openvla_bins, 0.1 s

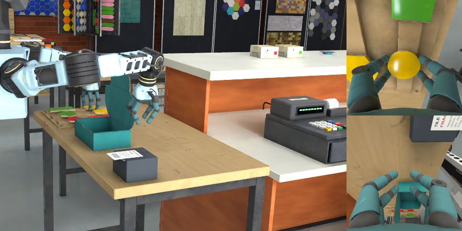R -111 8 1806, -16 88 45, -88 7 -47, 24, tips 19 -20 131, 19 20 131, -19 20 131, -19 -20 131. L -407 -46 2537, -4 97 24, -52 -23 82, 58, tips 19 37 131, 19 -38 131, -19 -37 131, -19 37 131. Base. Camera 581, 4 -97 -24

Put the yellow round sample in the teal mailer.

128 128 128 128 128 128 54 128 128 128 128 128 128 128 128 128 128 128 128 128 128 128 128 128 128 94 128 122 127 128 138 126 128 137 127 128 121 126 128 128 128
